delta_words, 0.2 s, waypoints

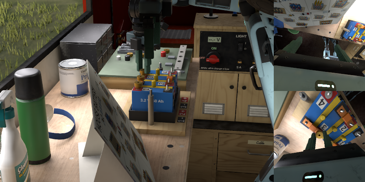R 14 516 1431, 0 100 0, 72 0 -69, 25. L 34 324 1060, 0 100 0, 17 0 99, 110. Base. Camera 669, -1 39 92, 100 2 0

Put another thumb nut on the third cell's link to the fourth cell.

R down 1 cw 16 close 24 L right 0
